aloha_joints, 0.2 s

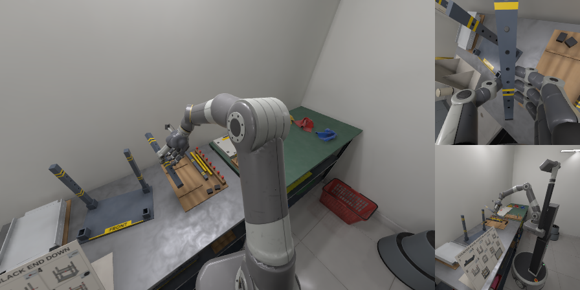R joints 3 25 18 94 14 71 29, 598 272 275, -5 60 -80, 61 -62 -50, 20, tips 0 -21 175, 30 20 178, 0 23 178, -30 25 177. Torso joints 786. Base. Camera 23 138 806, 75 -17 -64, -22 -97 0
[0.053, 0.444, 0.317, 1.638, 0.243, 1.238, 0.500, 0.13, 0.000, -0.021, 0.175, 0.030, 0.020, 0.178, 0.000, 0.023, 0.178, -0.030, 0.025, 0.177, 0.786, 0.000, 0.000, 0.000]

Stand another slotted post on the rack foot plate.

[0.106, 0.401, 0.397, 1.759, 0.408, 1.180, 0.330, 0.04, 0.000, -0.002, 0.167, 0.030, 0.007, 0.173, 0.000, 0.011, 0.174, -0.030, 0.016, 0.175, 0.786, 0.000, 0.000, 0.000]
